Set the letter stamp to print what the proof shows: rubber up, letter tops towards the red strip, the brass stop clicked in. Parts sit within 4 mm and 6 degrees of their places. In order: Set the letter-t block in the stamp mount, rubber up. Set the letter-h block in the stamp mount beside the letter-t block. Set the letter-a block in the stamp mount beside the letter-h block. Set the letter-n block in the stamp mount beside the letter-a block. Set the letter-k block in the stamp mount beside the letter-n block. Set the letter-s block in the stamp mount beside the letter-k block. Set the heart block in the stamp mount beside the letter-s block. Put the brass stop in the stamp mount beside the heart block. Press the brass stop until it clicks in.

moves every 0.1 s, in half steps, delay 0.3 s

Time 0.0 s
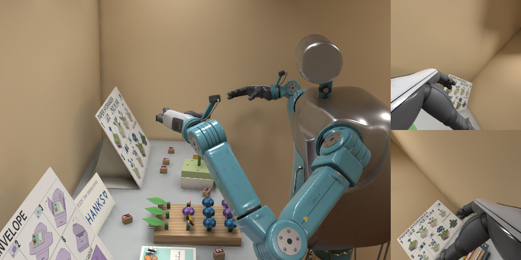C519 R554608688426516435436511576096t515488623i521606624m504606625e622659664 L501584539524513596597499476096t515512623i521394624m504394625e555630458

hold
R500496500e506494501 L500496500
R502484501e520482501 L503484499e502484501
R503470499e529466501 L504470500e505470503
R503460499e530454502 L504458500e507458504
R502450501e529448506 L502450501e504450505
R502446501499500502500e524446510 L500444500499500502500e502446505
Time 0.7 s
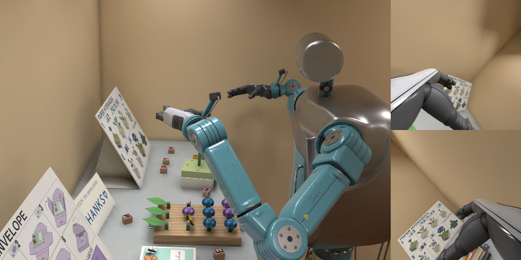C519 R554604688426516435435511576096t515488623i521606624m504606625e625655665 L501580539524513596597499476096t515512623i521394624m504394625e556627458

R500452500e519450507 L500450500e504452506
R500458500e516454504 L500458500500500500500e506458505
R500460500e513456502 L498462499e506458505
R500460500e513456502 L498460499e506458505
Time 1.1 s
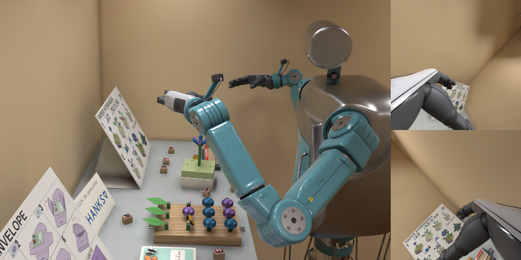C519 R554593688426515434435511575096t515488623i521606624m504606625e630643666 L501569539524514596597500476096t515512623i521394624m504394625e557615459

R500460500e513456502 L500460500e506458505
R500460500e512454504 L499460502e506458505
R498458499e512454504 L499460502e504458505
R498460499e512456504 L498462499e506458505
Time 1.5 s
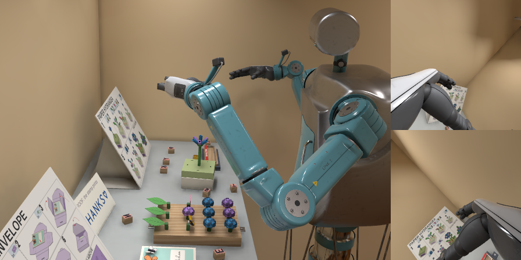C519 R554584688426515434435511575096t515488623i521606624m504606625e633634667 L501560539524513596597499476096t515512623i521394624m504394625e558606460

R500462500501500498500e513456502 L498464499e506460505
R499466502e513456500 L498466499e506462505
R497474501e514462494 L497474501e508466506
R498486499e512476495 L497486501e504482505
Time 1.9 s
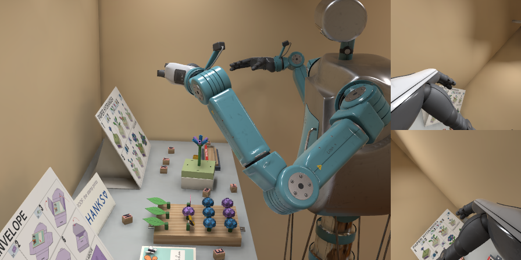C519 R554575687426516434435511575096t515488623i521606624m504606625e636624668 L501551539524513596597499476096t515512623i521394624m504394625e559597462

Re507492499 L500496500501500498500
hold
L500498500
L500498500
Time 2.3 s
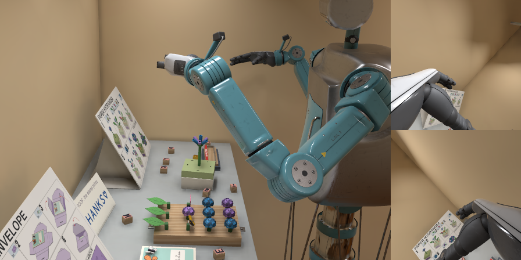C519 R554572687426516435435511576096t515488623i521606624m504606625e638619667 L501548539524513596597499476096t515512623i521394624m504394625e560593463

R500500500
Rm500498500
Ri498500500m500481499
Ri496500500m500456485
Ri495500500m501445462
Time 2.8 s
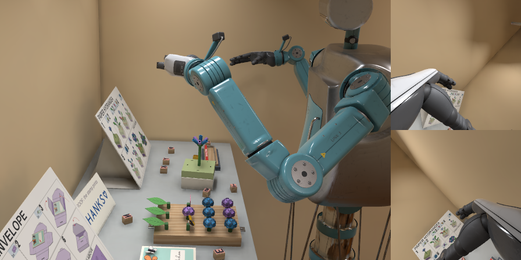C519 R553572687426516435435511576096t515488623i521606624m504606625e638619667 L501548539524513596597499476096t515512623i521394624m504394625e560593462

Rm502460457
Ri498500500m502483470
hold
Rm500499494
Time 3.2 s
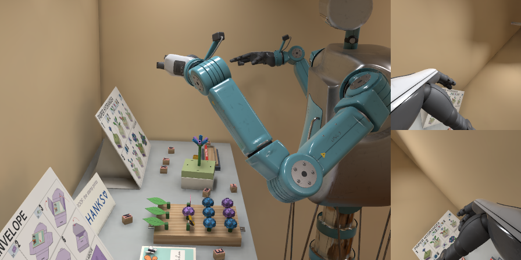C519 R553572688426516435435511576073t515488623i516604624m505547591e638619667 L501548539524513596597499476096t515512623i521394624m504394625e560593462

Rm500500495
B500503505
B498511518
B496522535
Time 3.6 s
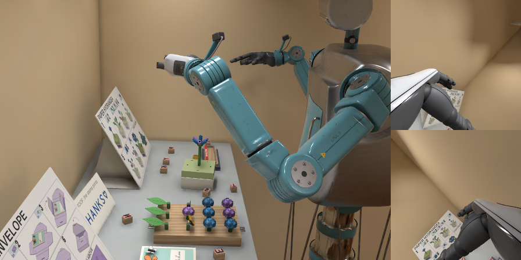C519 R553572688426516435435511576071t515488623i516605624m506543576e638619667 L501548539524513596597499476096t515512623i521394624m504394625e560593462

B495531549
B494537559
B492539564
B492539563
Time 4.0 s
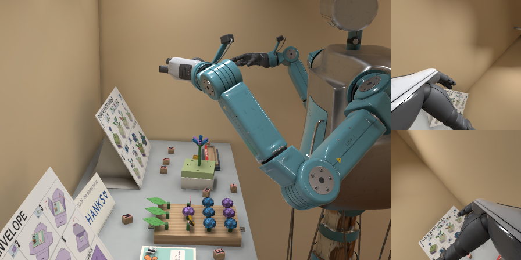C519 R543572671433516427428511569072t515488623i516606624m506544574e629619659 L505548519514513598599499486096t515512623i521394624m504394625e571593448

B493535557
B495528546
B497518531
B499508514
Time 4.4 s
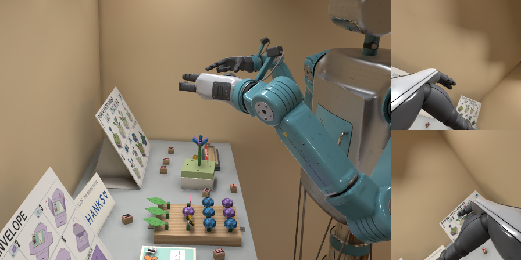C519 R528572636448516416416511554072t515488623i516606624m506544574e614619641 L520548478495513599600499505096t515512623i521394624m504394625e598593422

hold
hold
hold
hold
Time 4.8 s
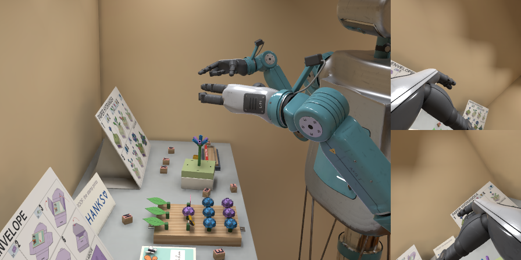C519 R524572625453516413413511549072t515488623i516606624m506544574e610619635 L525548467489513599599499511096t515512623i521394624m504394625e607593416

hold
hold
R500502500509502509500t500502500i500499500
R504504497521502520500t500507502i500493502
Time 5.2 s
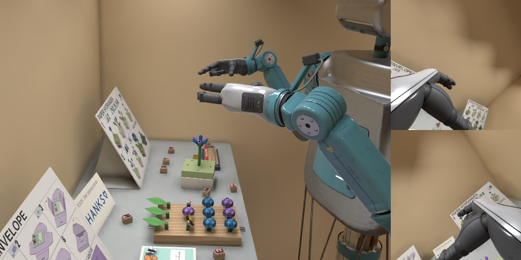C519 R524572625453516413413511549072t515488623i516606624m506544574e611619635 L525548468490513599599499511096t515512623i521394624m504394625e607593416

R510512494535502529500t500512501i500488501
R514524491544502536500t500515501i500485501
R518534487551500540500i500488500
R523542485555498542500t500510500i500489500
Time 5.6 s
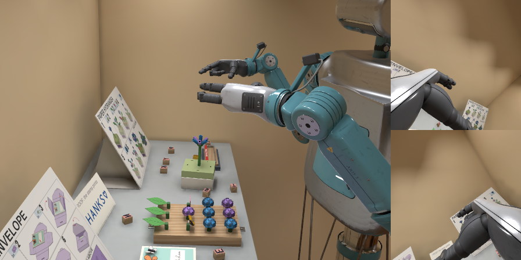C519 R525574625449522417414492550061t515494625i516598626m506544574e612622631 L525548468490513599599499511096t515512623i521394624m504394625e607593416

R526548484559494539500t500511500i500488500
R527554482562492536500t500511500i500489500
R525556481563488535500t500509500i500495500
R528558481564486533500t500501500i500496500e509512455
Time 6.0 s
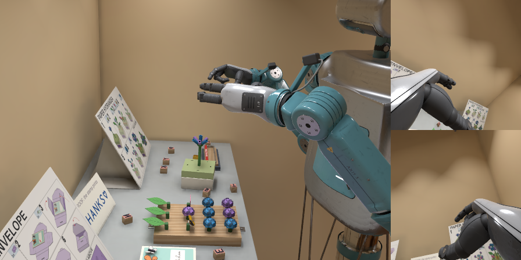C519 R529583622441537428422449537038t515509625i516582626m506544574e616628616 L525548468490513599599499511096t515512623i521394624m504394625e607593416

R528560481564482528500t501513498i501484497m500500498e510506467
R528562481564480524500t500501500i500499500m499500500e514500482
R528562481567476519500t499500500i499504500m500500501e516498495
R526562480566472516500t499496500i499508501m500500501
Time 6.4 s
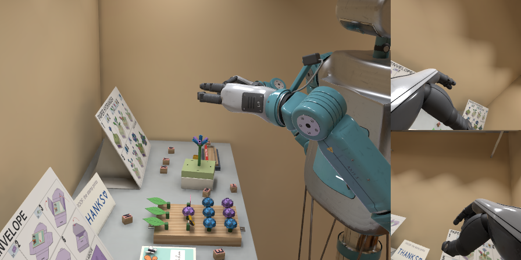C519 R535596619436552444437422499024t515518625i516571625m506544574e619631606 L525548468490513599599499511096t515512623i521394624m504394625e607593416

R526564480563470512500
R526564480563468508500
R523564481563464505500
R523564481560460502500e539474547
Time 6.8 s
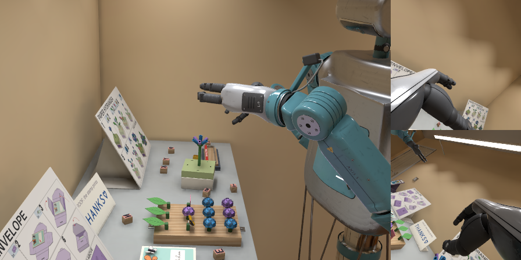C519 R541610615437567461453427451025t515519624i515575625m506543574e623630605 L525548468490513599599499511096t515512623i521394624m504394625e607593416

R521566481558456496500e554456575
R518568482556456493500e547446587
R514572482550454490500e517458576
R509574482547452488500
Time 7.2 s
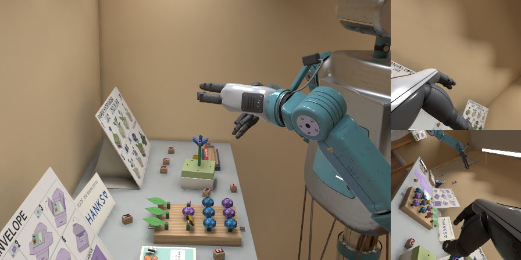C519 R546625611445581477475458413026t515518624i515575625m506543574e631625615 L525548468490513599599499511096t515512623i521394624m504394625e607593416

R501574485538456488500
R495568488528466490500
R490554493518478491500
R489538495510488494500
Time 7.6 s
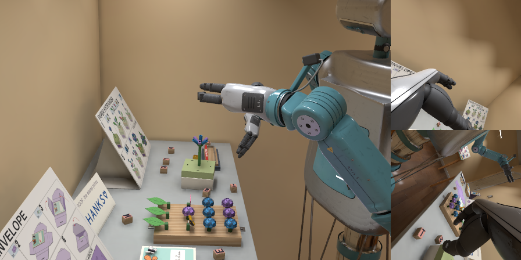C519 R548642608457590490506492400026t515518624i515575625m506543574e630618628 L525548468490513599599499511096t515512623i521394624m504394625e607593416

R493520496504494497500
R498506499
hold
hold
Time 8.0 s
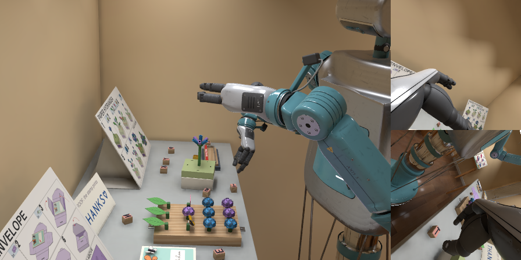C519 R547651607463592494517500401026t515518624i515575625m506543574e626618631 L525548468490513599599499511096t515512623i521394624m504394625e607593416

R501524494500504500500
R502548487500508500500t500503500i500497500
R500554487499508502500t500504500i500496500
R498550490499506502500t500502500i500498500e508514471
R495540493500504500500t500504500i500496500
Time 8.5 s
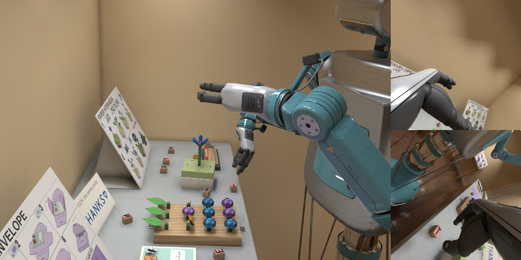C519 R547654606462592494515500401026t515518624i515575625m506543574e627619629 L525548468489513599599499511096t515512623i521394624m504394625e607593416

R493528496t500501500i500497500
R492518498t500504500i500495500
R496512500t500504500i500495500
R497506501i500495500
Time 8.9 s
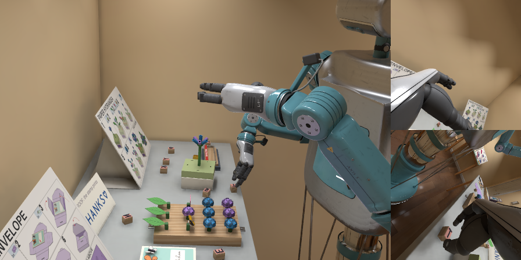C519 R546664604462592495512500401019t515523624i515571625m506543574e628622624 L525548468489513599599499511096t515512623i521394624m504394625e607593416

Rt500504500i500495500
Rt500504500i500495500
Rt500502500i500497499
Rt501507498i501492497m500500498
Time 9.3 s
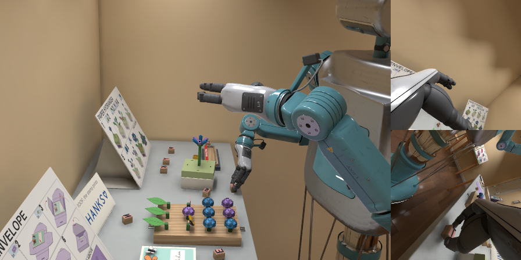C519 R545666604462592495512500401013t515526624i516566626m506543574e627622624 L525548468489513599599499511096t515512623i521394624m504394625e607593416

Rt501513496i502486495m500500497
R500498500500502500500t501515495i502486495m500500497
R501480503500504500500t501516496i502486496m500500497
R497458510498508499500t501515496m500500497
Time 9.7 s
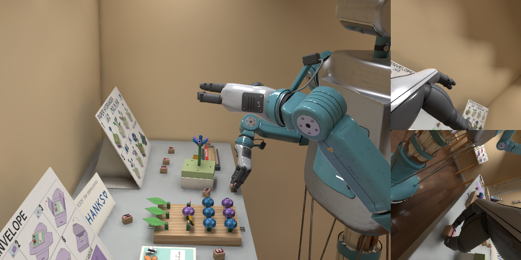C519 R545666604462592496512500401011t515527624i516563625m506544573e627622624 L525548468490513599599499511096t515512623i521394624m504394625e607593416

R493444528497522501500m500500497
R489438548497538501500i502485495m500500497
R482446570496552500500e511500492
R479456586495560502500m500500497e505506487
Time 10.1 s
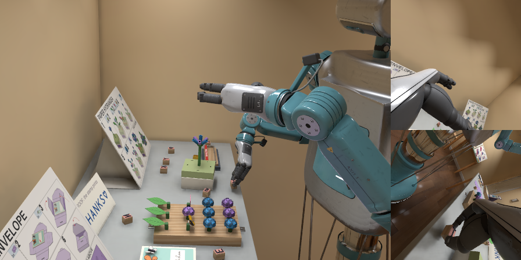C519 R545660606462592497506499400010t515528624i516563625m506544569e628621625 L525548468490513599599499511096t515512623i521394624m504394625e607593416

R477468594496562503500
R476474595496560503500m500500497
R474480599496558503500
R473482601498558504500
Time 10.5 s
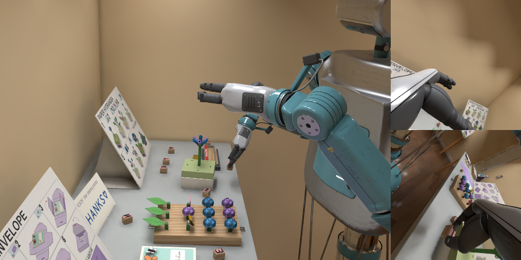C519 R541649622462592509467496406010t515528624i515563625m506544566e629621624 L525548468490513599599499511096t515512623i521394624m504394625e607593416

R473486601498558504500m500501499e473510495
R475490602498558504500e466512496
R472494603497558505500
R472498603500558504500
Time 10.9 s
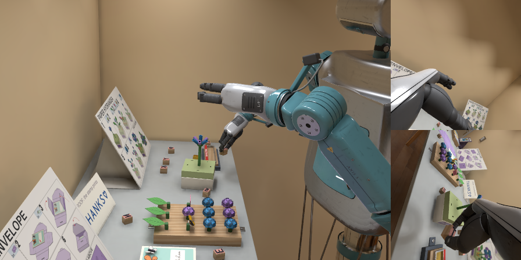C519 R535645644468592522430492429010t515528624i515563625m506544564e625623624 L525548468490513599599499511096t515512623i521394624m504394625e607593416

R474506603500558504500
R476516600500556504500
R479532584501548503500
R484544566503536504500e458512485
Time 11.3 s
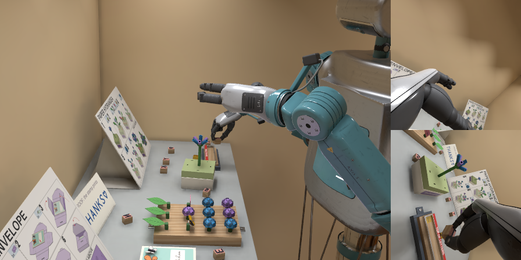C519 R530644667477592532407489465011t515528624i515563625m506545563e617624625 L525548468489513599599499511096t515512623i521394624m504394625e607593416

R492544543504524502500
R497538523502512501500
R497524510
hold
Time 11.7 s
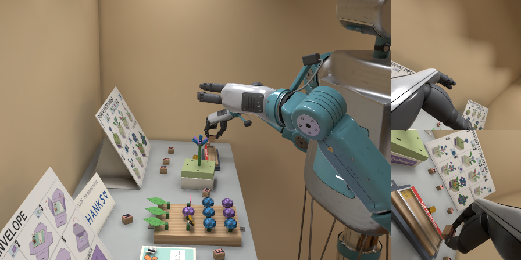C519 R527651684485592537401486496011t515528624i515563625m506545563e608626623 L525548468489513599599499511096t515512623i521394624m504394625e607593416

hold
hold
R501502498501500498500
R500506496
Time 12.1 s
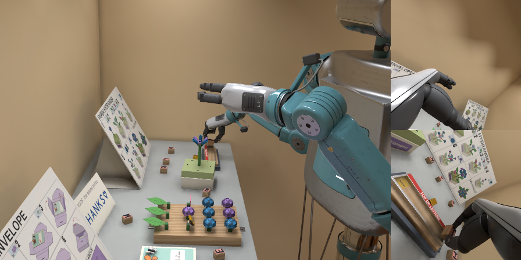C519 R526655686486591538401485499011t515528624i515563625m506545563e608626623 L525548468489513599599499511096t515512623i521394624m504394625e607593416

R499508493
R500508496
R500510500
R504510502501500498500
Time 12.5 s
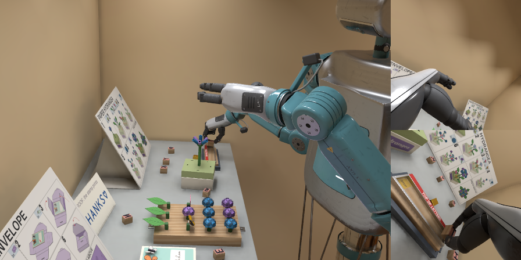C519 R526656685487591538401486499011t515528624i515563625m506545563e608627622 L525548468490513599599499511096t515512623i521394624m504394625e607593416

R505506503500500496500
R503504504500500491500
R497506505499500488500
R495508504500500487500
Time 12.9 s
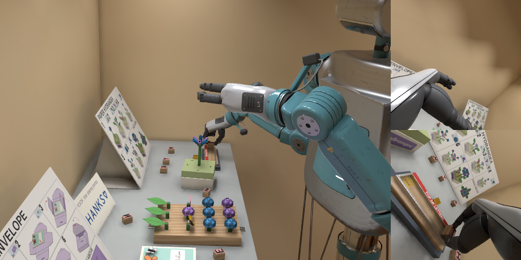C519 R527658685488591539401487499011t515528624i515563625m506545563e608627622 L525548468490513599599499511096t515512623i521394624m504394625e607593416

R493508505499500484500
R495506506500500487500
R497502505
R500500504501500498500
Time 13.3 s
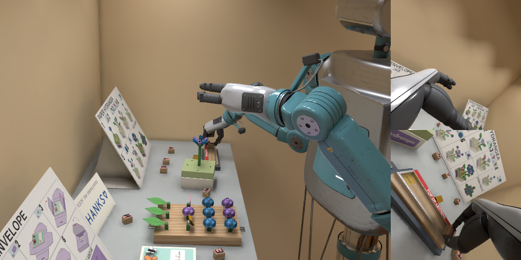C519 R526659687497592539400497499011t515528624i515563625m506545563e605625625 L525548468490513599599499511096t515512623i521394624m504394625e607593416

R499502502i502486496
R499502502t500507498i501493498
Rt500499500i500501500
hold
